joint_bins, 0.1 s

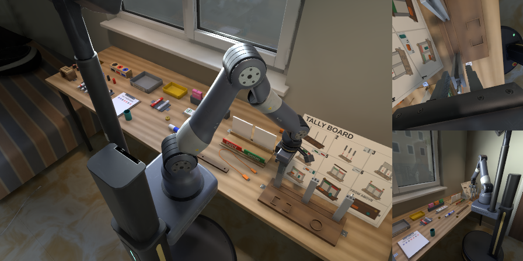R joints 42 37 99 0 43 -132, 360 -273 929, 0 0 -100, -100 1 0, 35. Torso joints 554. Base. Camera -342 -417 1792, 54 45 -71, 61 -79 -4

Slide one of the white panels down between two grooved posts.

128 120 126 128 138 128 82 128 128 128 128
